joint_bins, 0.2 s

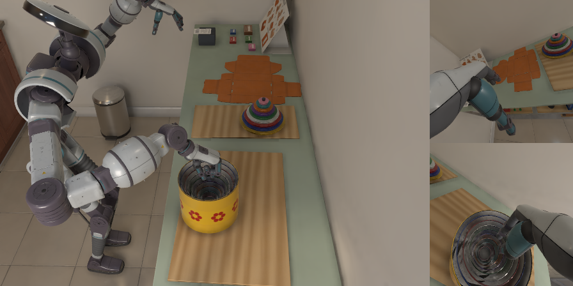R joints 95 73 -71 118 62 -67 45, 679 -348 214, 1 1 -100, 100 6 1, 1, tips 16 42 151, 29 72 157, 8 54 89. L joints 1 65 64 135 71 -109 37, 404 554 370, 0 0 -100, -92 -38 0, 119, tips 21 14 152, 30 -130 154, 6 -130 154. Torso joints 491. Base. Camera 796 -1473 1373, -6 75 -66, 100 6 -2

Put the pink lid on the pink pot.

132 122 132 126 132 121 127 55 129 125 128 127 134 127 128 128 129 128 128 128 128 128 128 128 255 128 128 128 128 128 128 128 128 128 128 128 128 128
